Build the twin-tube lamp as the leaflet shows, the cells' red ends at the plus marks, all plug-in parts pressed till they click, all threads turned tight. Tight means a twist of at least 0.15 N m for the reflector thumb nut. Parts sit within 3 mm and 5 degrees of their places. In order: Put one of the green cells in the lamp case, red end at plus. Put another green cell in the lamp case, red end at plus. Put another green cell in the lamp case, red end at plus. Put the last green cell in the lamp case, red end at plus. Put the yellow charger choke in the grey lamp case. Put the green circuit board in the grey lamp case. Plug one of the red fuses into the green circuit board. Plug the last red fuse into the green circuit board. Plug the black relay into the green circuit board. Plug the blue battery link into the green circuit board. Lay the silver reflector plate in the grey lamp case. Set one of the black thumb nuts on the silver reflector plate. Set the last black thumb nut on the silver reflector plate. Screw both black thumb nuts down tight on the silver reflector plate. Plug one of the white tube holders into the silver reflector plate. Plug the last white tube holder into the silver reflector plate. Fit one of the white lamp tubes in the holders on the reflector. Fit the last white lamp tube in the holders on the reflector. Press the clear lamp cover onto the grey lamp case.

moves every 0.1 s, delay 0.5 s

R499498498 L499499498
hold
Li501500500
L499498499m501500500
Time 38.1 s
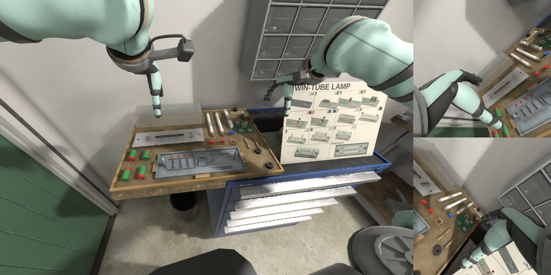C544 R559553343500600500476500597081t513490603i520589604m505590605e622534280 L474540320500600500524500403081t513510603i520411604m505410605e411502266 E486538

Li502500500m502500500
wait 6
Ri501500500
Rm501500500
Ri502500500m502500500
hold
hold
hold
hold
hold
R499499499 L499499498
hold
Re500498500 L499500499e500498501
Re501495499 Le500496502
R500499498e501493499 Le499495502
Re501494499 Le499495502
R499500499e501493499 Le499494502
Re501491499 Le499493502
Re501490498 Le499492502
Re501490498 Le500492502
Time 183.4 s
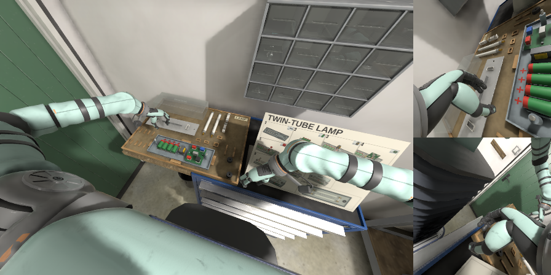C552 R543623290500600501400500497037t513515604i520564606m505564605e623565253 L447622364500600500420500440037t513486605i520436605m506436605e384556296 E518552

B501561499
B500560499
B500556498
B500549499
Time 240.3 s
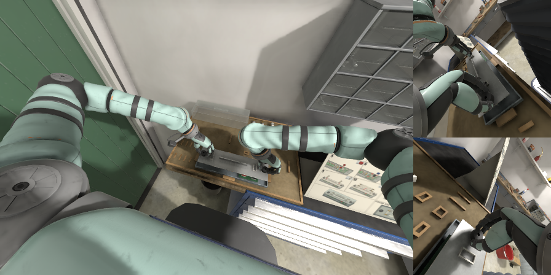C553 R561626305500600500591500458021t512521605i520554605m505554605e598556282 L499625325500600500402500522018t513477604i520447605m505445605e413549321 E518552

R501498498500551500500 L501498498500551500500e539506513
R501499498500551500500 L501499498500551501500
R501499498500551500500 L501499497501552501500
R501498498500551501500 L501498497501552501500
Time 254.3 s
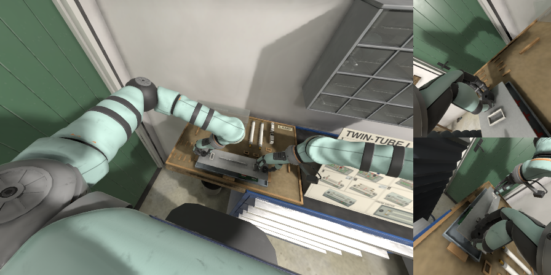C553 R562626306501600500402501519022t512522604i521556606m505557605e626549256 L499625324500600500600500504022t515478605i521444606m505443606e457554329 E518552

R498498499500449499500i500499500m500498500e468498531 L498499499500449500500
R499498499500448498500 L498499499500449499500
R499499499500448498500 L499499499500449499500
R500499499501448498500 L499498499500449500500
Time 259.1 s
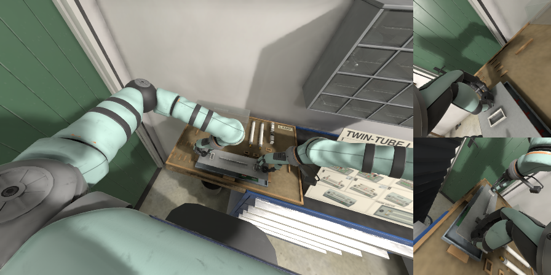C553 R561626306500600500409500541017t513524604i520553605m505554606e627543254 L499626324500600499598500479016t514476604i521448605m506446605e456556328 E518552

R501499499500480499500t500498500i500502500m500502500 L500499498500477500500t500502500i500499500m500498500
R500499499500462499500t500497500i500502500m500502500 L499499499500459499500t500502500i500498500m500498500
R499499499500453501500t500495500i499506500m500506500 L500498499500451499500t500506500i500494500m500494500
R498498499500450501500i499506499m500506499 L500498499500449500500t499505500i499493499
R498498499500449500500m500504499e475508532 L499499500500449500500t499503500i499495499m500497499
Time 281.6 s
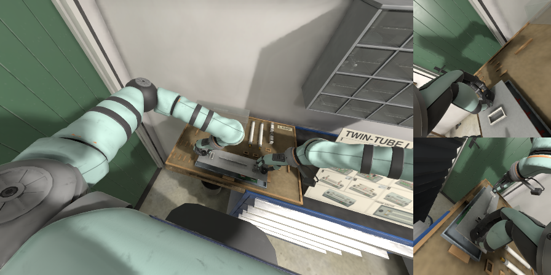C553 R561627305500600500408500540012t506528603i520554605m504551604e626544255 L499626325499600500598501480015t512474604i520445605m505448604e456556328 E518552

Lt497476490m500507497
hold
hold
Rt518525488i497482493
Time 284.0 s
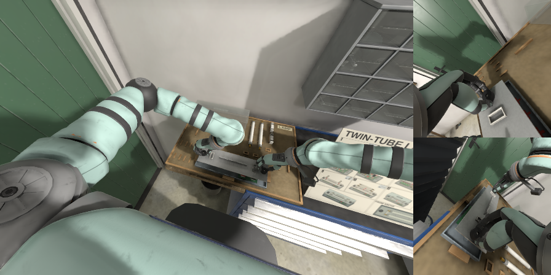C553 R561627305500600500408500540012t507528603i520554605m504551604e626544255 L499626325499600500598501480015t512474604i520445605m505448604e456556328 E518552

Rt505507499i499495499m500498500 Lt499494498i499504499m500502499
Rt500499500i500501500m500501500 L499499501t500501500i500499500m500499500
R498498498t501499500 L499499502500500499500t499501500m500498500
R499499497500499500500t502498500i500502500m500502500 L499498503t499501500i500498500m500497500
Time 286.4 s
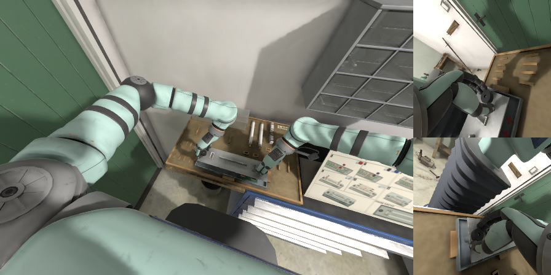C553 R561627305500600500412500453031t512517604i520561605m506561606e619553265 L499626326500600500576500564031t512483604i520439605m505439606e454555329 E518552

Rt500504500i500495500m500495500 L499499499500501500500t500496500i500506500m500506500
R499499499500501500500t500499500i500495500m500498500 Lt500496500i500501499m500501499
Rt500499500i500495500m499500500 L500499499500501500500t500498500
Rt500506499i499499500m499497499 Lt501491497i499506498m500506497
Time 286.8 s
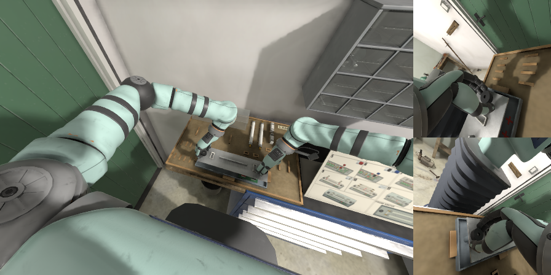C553 R561626305500600500412500453024t513521605i520558605m506557605e619553265 L499626326500600500577500564024t513480604i520443606m505443606e454555329 E518552

R500499499500502500500t501517495i499495498m499493497 L500498499500502500500t502482494i498512497m500512496
R500499499500509500500t502518495i499494498m500492497 L499498499500509500500t503475490i497516495m499515494
R500499499500516500500t502518494i499492497m500491496 L500498499501516500500
R499499499500518500500t502518494m500490496 L500498499501518500500t502476490
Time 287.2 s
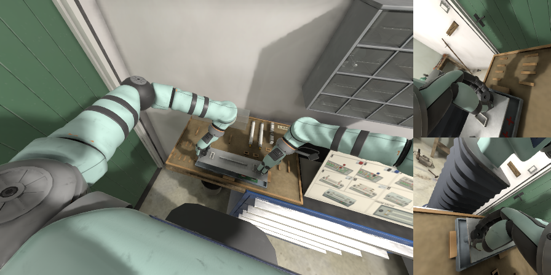C553 R561626305500600500411500454021t512521605i521553606m506554606e619553265 L499626326500600500577500563020t513477605i521444605m505444605e454555329 E518552

R499499499500519500500t503519494i498492497m499489496 L500498499500519500500t501479492i498513496m501512495
R499498499500519500500t505522492i498491497m499488495 L500498499500519500500t499480493i499512497m501510496
R499498499500519500500t507524491i498490497m499486494 L499498499500519500500t498479492i499513496m501511496
R499499499500520500500t508525490m499485493 L499498500500520500500t496477490i498515495m500512495
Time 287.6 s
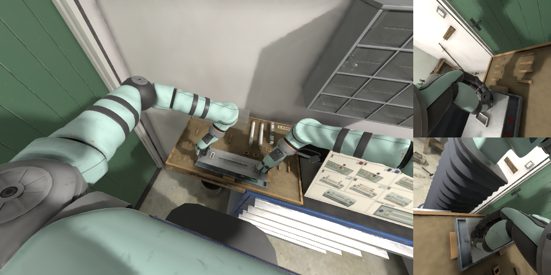C553 R561627305500600500406500466017t512524604i521553605m506554605e621553262 L499626326500600500585500553016t514475604i520446605m504447605e455555329 E518552

R499498499500520500500t510525490e505491493 L499498500500520500500t495477490
R499498500501519500500i497491496 L499498499500519500500t493477491
R499498500501519500500 L499498499500519500500m500511495
R499498500500520500500t514524490i497491496 L499498499500520499500t490477491
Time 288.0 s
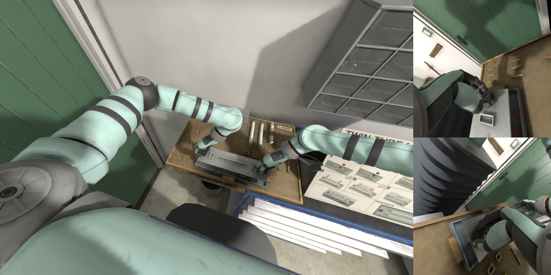C552 R561627305500600500400500495015t508525604i521552605m505554605e624551258 L499626326500600500596500526015t518475604i520446606m505447605e457555329 E518552

R499498500500519500500 L499498500500519499500
R499498500500511500500t516524490e499488502 L500499500501511500500t487478490
R499498499500504500500 L500498499501504500500t485478490m501509495
Rt517524490i497489496
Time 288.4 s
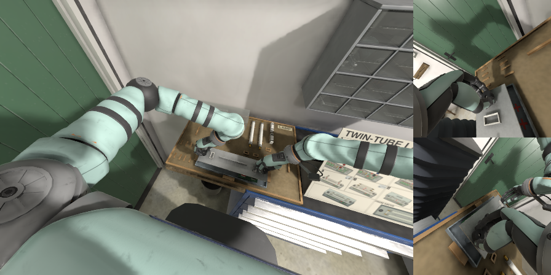C552 R561627305500600500403500524014t505526603i521550604m505554605e627547255 L499626326499600499600501497014t521474604i520446606m504449605e457556329 E518552

hold
hold
Rt510513496i498494498m500493497 Lt492489497i500508498m500505498
R499498498500500499500t499500500i501500500m500499500 L500498500t500499500i500501500m500501500
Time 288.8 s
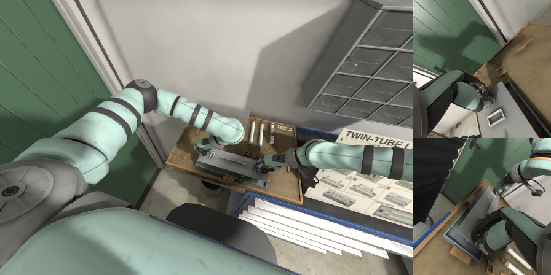C553 R561627305499600500409499540013t506526603i521551604m505553605e627543255 L499627326500600500598500480013t522473604i519446606m504449605e456557328 E518552

R500498499t500499500i500501500m500501500 Lt500501500i500499500m500499500
R500499500500499500500t501499500i500502500m500502500 L500499501500497500500t500502500i499498500m500498500
Rt502499500i500502500m500502500 L500499501500483500500t499502500i500498500m500497500
R500499499500499500500t501498500i500503500m500503500 L500499500500468500500t499503500i500497500m500497500
Rt504493501i500508501m500506500 L500499500500462500500t496506500i500495499m500492499
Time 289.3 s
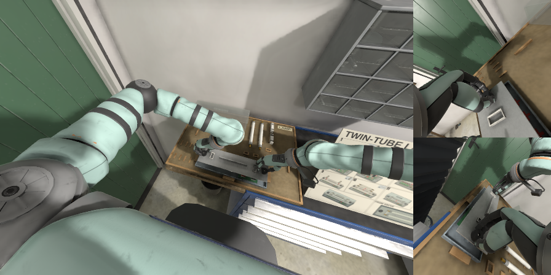C553 R560627305500600500408500540015t505525603i521552604m505553605e627543255 L499627326500600500598500480014t523474604i520445606m504448605e456557328 E518552

R499499499500499500500t505494501 L499498500500461499500t493506500m501492499
Rt505496501i499504500 L498498499500461499500t493505501i500497500m501495500
R498498499500499500500t504499500 L498499499500464500500t494503501i501499500m501499501
L499499499500479500500t496501500
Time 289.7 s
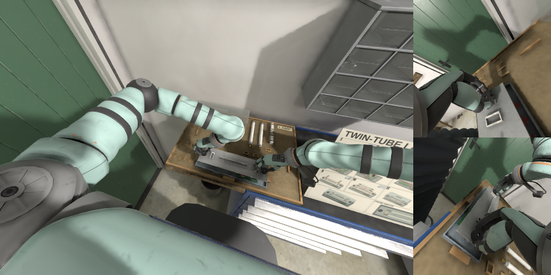C552 R561627305500600500408500539020t505523603i521555605m505556605e626544255 L499627326500600500600500506020t523476604i519443606m504445605e457555329 E518552

Rt502500500 L499498499500493500500
hold
hold
hold
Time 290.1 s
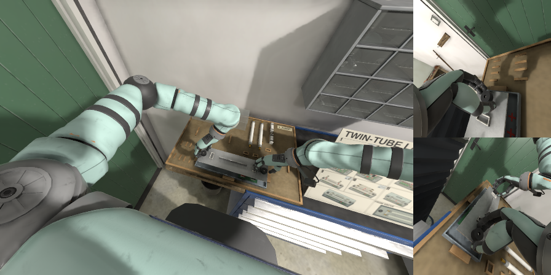C553 R561627305499600500407499538031t511518604i520561605m505561605e627544255 L499627326500600500580500560032t515482605i520439606m505438605e455554329 E518552

hold
hold
R498498499
L499498498
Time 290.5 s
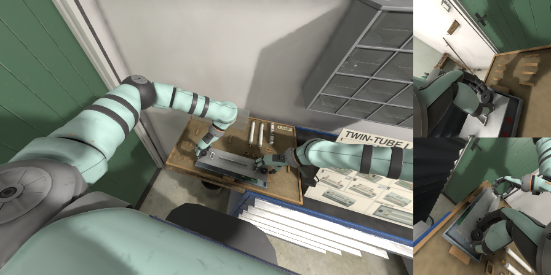C553 R561627305499600500407499537031t513518604i520561605m505561605e627544255 L499627326500600500576500565031t513482604i520439605m505439605e454554329 E518552

hold
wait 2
Lt500496500i500505500m500505500
L499499499500501500500
Lt500496500i500505500m500506500
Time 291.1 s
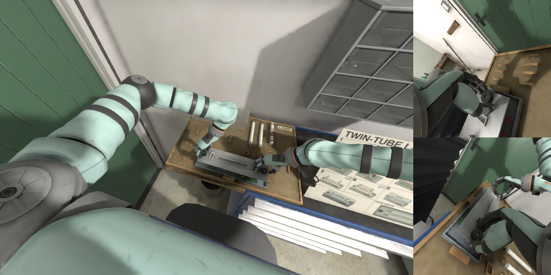C553 R561627305499600500407499537031t513518604i520561605m505561605e627544255 L499626326500600500576500565031t513482604i520439605m505439605e454554329 E518552

Lt499496500i500505500m500506500
Li500505500m500506500
L499499500500501500500t500497501i499500500m500501500
L499499500t501495499i499503499m500503498
L499499500500502500500t502485495i499508497m500508496
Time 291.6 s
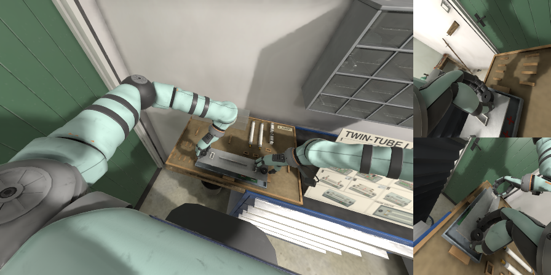C553 R561627305499600500407499537031t513518604i520561605m505561605e627544255 L499627326500600500577500564023t513479604i520443605m505443606e454554329 E518552

L499499499500509500500t503476490i498513495m499512494
L499498499501516500500t503476490i498514495m499513494
L499498499500519499500t502476490i498514495m499513494
L499498499500519499500i498515495
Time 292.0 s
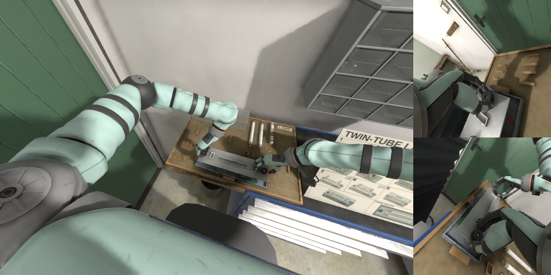C552 R561627305499600500407499537031t513518604i520561605m505561605e627544255 L499626326500600500577501563019t513477605i520445606m505446606e455554329 E518552

L499498500500519500500t499476490m500512495
L499498500500519500500
L499498500501519500500
L498498500501519500500t495477491i498516495
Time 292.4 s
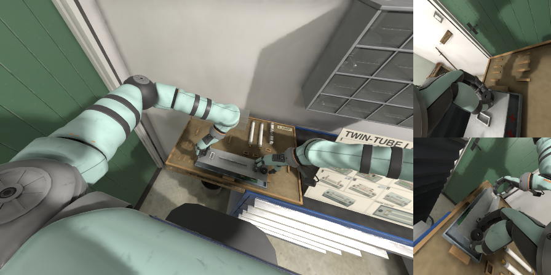C553 R560627305499600500407499537031t513518604i520561605m505561605e626544255 L499627326500600500589500546016t515475604i520445605m504448605e456554329 E518552

L498498500500520500500
L498498501500520500500t491477490m501509495
L498498501500520500500
L498498501501519500500t487478490i499517494m501507496
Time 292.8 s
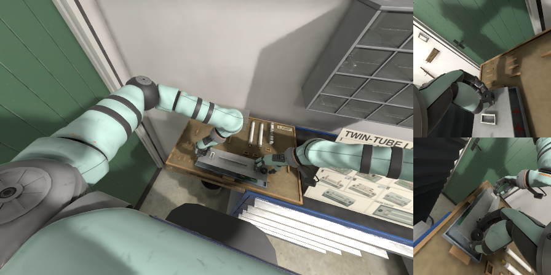C552 R561627305499600500407499537031t513518604i520561605m505561605e626544255 L499627326500600500598500519014t519474604i519445605m504450605e457555329 E518552

L498498502501512499500t485478490
Lt483479491i499518494
hold
hold
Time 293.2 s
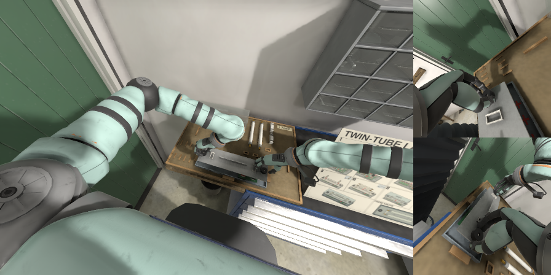C552 R560627305499600500407499537031t513518604i520561605m505561605e626544256 L499627325500600499599500490012t523473603i519444606m503452604e457556329 E518552

R498498498500502499500t500499500i500501500m500501500 L499498502t492489497i499509498m501503499
R498498497500503500500 L499497501t500499500i499500500m500499500
R499498499500502500500 Lt500501500i500499500
Lt499502500i500499500m500498500
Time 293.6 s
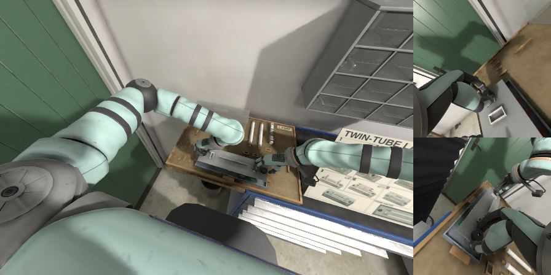C552 R561627305499600500407499537031t513518604i520561605m505561605e627544256 L499627325500600500598500480012t524473603i520445606m503452604e456556329 E518552

R499497499 L499496501500500500500t498502500i500498500m500497500
R499494499 L499493501t499503500i500498500m500497500
R499490499 L499489500t495508501i500494500m501489500
R498484499 L500486498500498500500t492507501i500497500m501488500
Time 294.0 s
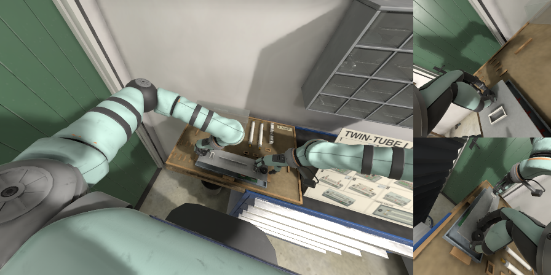C552 R561627305500600500408500540032t512517604i520562605m505562605e627543255 L499627325500600500598500480014t525474603i520443606m503452604e456556329 E518552

R498474499 L501487491500487500500t491505501i500498499m502492500e505489501
R499465498 L502490485500474500500e509492500
R499461498 L502495486500468500500t496501500
R498461499 L502497489500467500500
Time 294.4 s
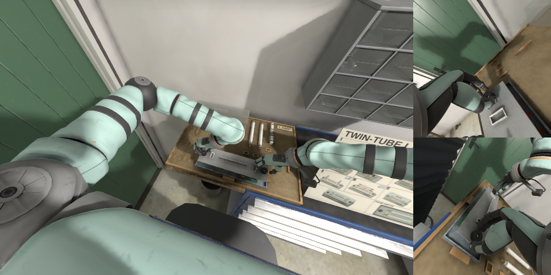C553 R561624304500600500408500540032t512517604i520562605m505562605e627541254 L499624325500600500598500480022t523478604i520440606m503446605e456554329 E518552

R498471500 L501499491500467500500
R499481500 L501499492500466500500
R499490500 L501499492499466500500
R499496499 L501498491499467499500t499500500
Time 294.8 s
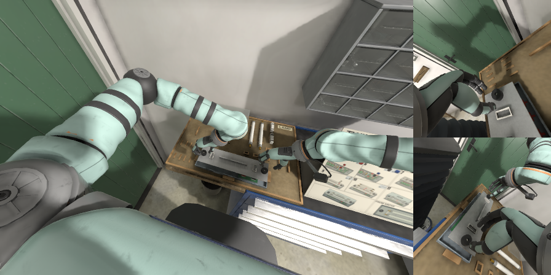C553 R560610304500600500408500540032t512517604i520562605m505562605e628533251 L500620321500600500599500512032t515483605i520438605m505438605e458549329 E518552

L501499491500467499500
L500499491500467500500
R498499499 L501498491500467500500
L501499491500467499500
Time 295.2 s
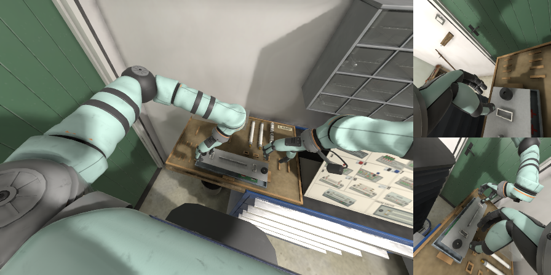C553 R560601304500600500408500540032t512517604i520562605m505562605e628529248 L502620317500600500580500560032t513483604i520438605m505438605e456548330 E518552

L500499491499467499500
L500499491499467499500
L501499492500467500500
L501499491500466500500e476498496
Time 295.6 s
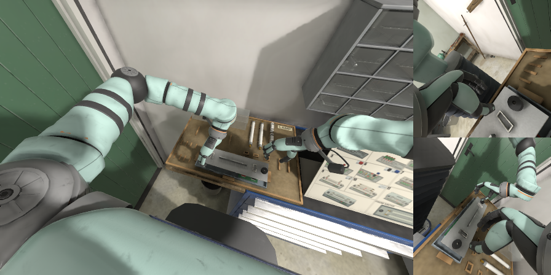C553 R560601304500600500408500540032t512517604i520562605m505562605e628529248 L503620313500600501540500592032t513483604i520438605m505438605e448549330 E518552

L501499491500467499500
L501499491500467499500
L502500489500467499500
L502502488500468499500
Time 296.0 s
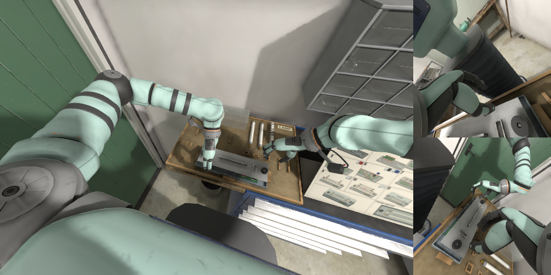C553 R560601304500600500408500540032t512517604i520562605m505562605e628529248 L504620310499600500490500599032t513483604i520438605m505438605e437551329 E518552

L501504488500475500500
L502505489500483500500
L501503493500492499500e501497500
L500500497500498499500e500498500
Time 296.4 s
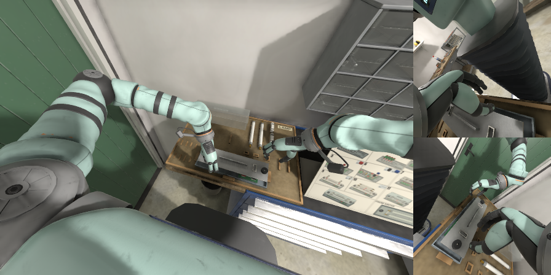C553 R560601304500600500408500540032t512517604i520562605m505562605e628529248 L505620306500600500442500581032t513483604i520438605m505438605e426549326 E518552

L500499499
hold
hold
L499498498
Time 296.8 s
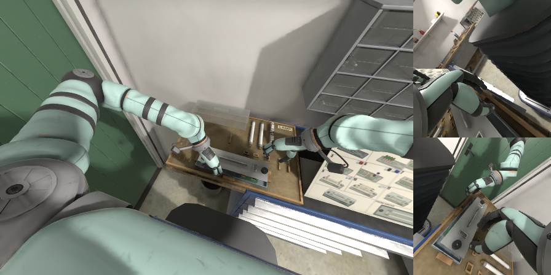C553 R560601304500600500408500540032t512517604i520562605m505562605e629529248 L506622302500600500421500562032t513483604i520438605m505438605e424548326 E518552

R500498499e499498500 Le500501500
Re499500499 Le499502500
R499498499e500505498 Le499504500
Re500506497 Le498504500
R499497499e500507497 Le498505500
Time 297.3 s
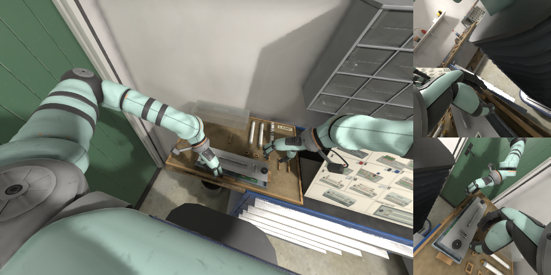C553 R560601304500600500408500540032t512517604i520562605m505562605e628529248 L506622302500600500421500562032t513483604i520438605m505438605e423548325 E518552

Re501509496 L500497499e498506500
Re501509496 Le498506500
Re501511496 Le497507500
Re501512496 Le497507500
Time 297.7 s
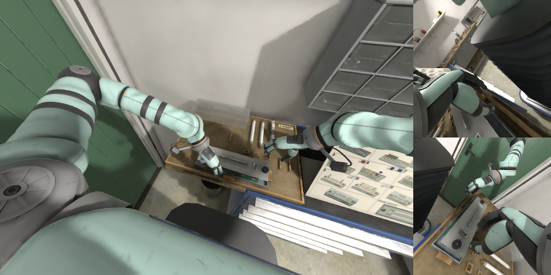C553 R560598304500600500408500540032t512517604i520562605m505562605e628526247 L505619302500600500422500562032t513483604i520438605m505438605e423546325 E518552

Re501512496 Le497507500
Re500511497 Le497508500
Re500512497 Le497509500
Re501514497 Le497509500
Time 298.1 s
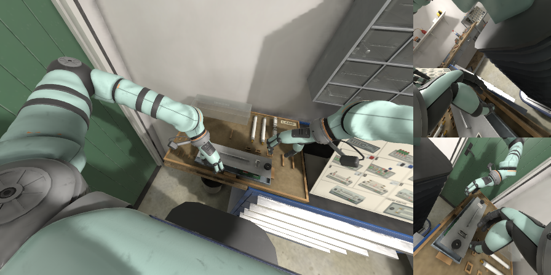C553 R560590303500600500408500540032t512517604i520562605m505562605e628523244 L505611301500600500421500562032t513483604i520438605m505438605e421541324 E518552

Re501514497 Le498509500
Re501514498 Le498509500
Re501514498 Le498510500
Re500513499 L499499499e498510500
